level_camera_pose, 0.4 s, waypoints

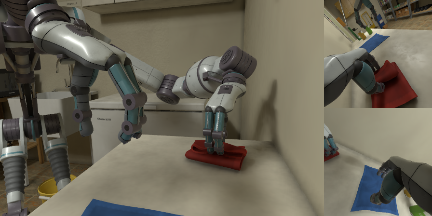R -89 92 345, 6 100 -4, 87 -8 -49, 74, tips 21 11 153, 30 105 155, 6 105 155. L 145 213 581, -4 100 -9, 48 9 87, 53, tips 21 -21 153, 30 -95 155, 6 -95 154. Camera 259, -1 19 98, 100 3 0
R478523336506600496587492451074t500500500i500500500m500500500 L536553395496600491548509587053t500500500i500500500m500500500

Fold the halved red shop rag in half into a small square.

L538552398508599512548485587053
